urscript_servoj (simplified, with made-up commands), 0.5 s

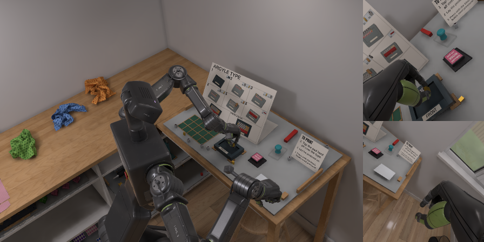R joints 120 99 -84 122 -81 87 -169, 336 -403 317, 0 0 -100, 97 25 0, 6, tips 15 32 125, 15 62 126, 6 44 74, -10 40 66, -21 39 59. L joints 96 30 -113 114 -132 74 -76, 480 87 89, 0 -1 -100, -99 -14 0, 1, tips 15 -35 125, 16 -57 126, 7 -44 65, -10 -42 57, -22 -41 52. Torso joints 455. Base. Camera -121 -1043 1438, 22 70 -67, 92 -39 -11
right: servoj([2.1029, 1.7300, -1.4636, 2.1234, -1.4171, 1.5132, -2.9553])
right: rq_move(239)
right: set_thumb([0.015, 0.032, 0.125])
right: set_index([0.015, 0.062, 0.126])
right: set_middle([0.006, 0.044, 0.074])
right: set_ring([-0.010, 0.040, 0.066])
right: set_little([-0.021, 0.039, 0.059])
left: servoj([1.6815, 0.5244, -1.9684, 1.9943, -2.2987, 1.3001, -1.3284])
left: rq_move(252)
left: set_thumb([0.015, -0.035, 0.125])
left: set_index([0.016, -0.057, 0.126])
left: set_middle([0.007, -0.044, 0.065])
left: set_ring([-0.010, -0.042, 0.057])
left: set_little([-0.022, -0.041, 0.052])
set_torso([0.455])
set_base([0.000, 0.000, 0.0000])

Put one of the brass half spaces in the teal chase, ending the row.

right: servoj([2.1027, 1.7306, -1.4631, 2.1244, -1.4169, 1.5128, -2.9552])
right: set_thumb([0.015, 0.031, 0.125])
left: servoj([1.6605, 0.5014, -1.9614, 1.9250, -2.2780, 1.3491, -1.2653])
left: rq_move(254)
left: set_thumb([0.016, -0.044, 0.122])
left: set_index([0.017, -0.049, 0.123])
left: set_ring([-0.010, -0.041, 0.058])
left: set_little([-0.021, -0.041, 0.053])
